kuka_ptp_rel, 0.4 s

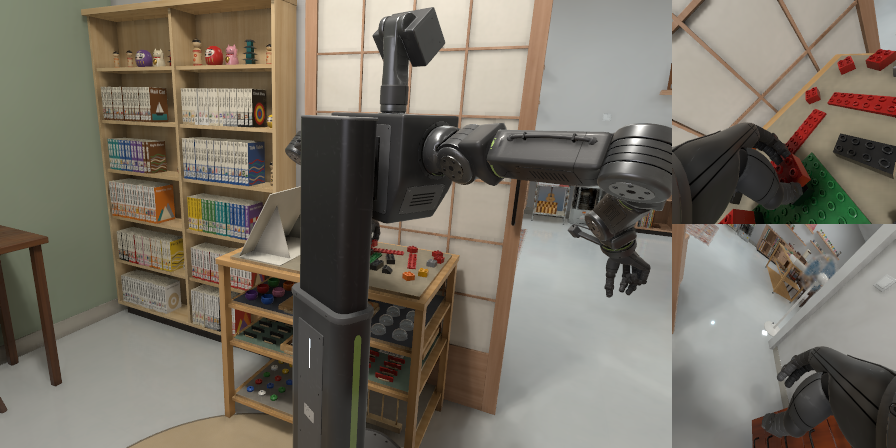R joints 30 97 -59 126 37 -42 69, 404 -399 199, 0 0 -100, 99 -17 0, 41, tips 13 12 105, 20 66 106, 5 66 105, -8 34 55, -18 33 50. L joints 18 84 -60 102 21 -35 88, 409 485 77, 0 -1 -100, -90 -44 0, 26, tips 13 -20 104, 20 -59 105, 5 -59 105, -8 -35 47, -19 -35 43. Torso joints 772. Base. Camera -644 -793 578, 55 80 -25, 83 -56 3

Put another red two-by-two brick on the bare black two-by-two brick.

R: GRIP(41.6)
L: PTP_REL {A1 -0.77, A2 -1.01, A3 -0.06, A4 -1.60, A5 -1.44, A6 -0.41, A7 2.72}
L: GRIP(11.2)
